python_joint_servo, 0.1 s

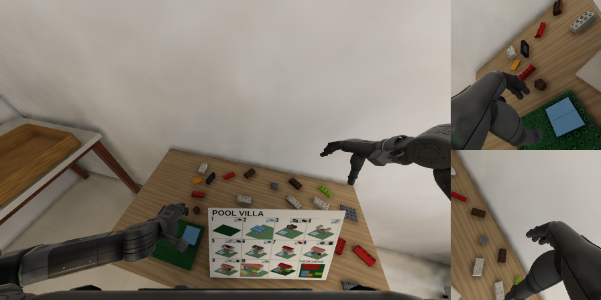R joints -2 66 19 126 71 -81 13, 367 -368 326, 0 0 -100, 96 26 0, 96, tips 15 -12 123, 21 106 124, 4 106 125, -13 107 122, -28 104 102. L joints 19 61 -73 138 -1 -68 71, 260 175 104, 0 0 -100, -97 23 0, 63, tips 15 -7 124, 24 -86 126, 6 -85 125, -10 -41 66, -22 -40 59. Torso joints 374. Base. Head 0 47. Camera 70 -1 726, 68 0 -73, 0 -100 0
right.servo_j([-0.036, 1.158, 0.333, 2.208, 1.235, -1.409, 0.224])
right.gripper.move(0.096)
right.move_thumb(0.015, -0.012, 0.123)
right.move_index(0.021, 0.106, 0.124)
right.move_middle(0.004, 0.106, 0.125)
right.move_ring(-0.013, 0.107, 0.122)
right.move_little(-0.028, 0.104, 0.102)
left.servo_j([0.339, 1.063, -1.268, 2.409, -0.014, -1.184, 1.237])
left.gripper.move(0.063)
left.move_thumb(0.015, -0.007, 0.124)
left.move_index(0.024, -0.086, 0.126)
left.move_middle(0.006, -0.085, 0.125)
left.move_ring(-0.010, -0.041, 0.066)
left.move_little(-0.022, -0.040, 0.059)
torso.move(0.374)
base.move(0.000, 0.000, 0.000)
head.move(0.000, 0.820)

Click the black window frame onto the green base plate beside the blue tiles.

left.servo_j([0.427, 1.131, -1.214, 2.414, 0.156, -1.135, 1.171])
left.gripper.move(0.043)
left.move_thumb(0.015, -0.018, 0.124)
left.move_index(0.024, -0.075, 0.126)
left.move_middle(0.006, -0.073, 0.125)
